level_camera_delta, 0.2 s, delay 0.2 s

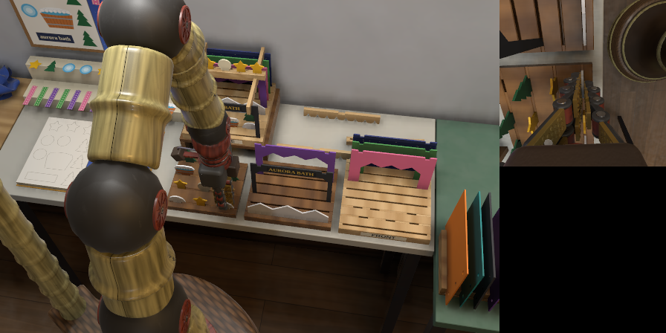R -129 1130 732, 1 100 1, -19 1 -98, 2. Base. Camera 1172, -5 81 59, 100 6 0

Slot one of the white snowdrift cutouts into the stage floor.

R503475500500500500498 B500500500
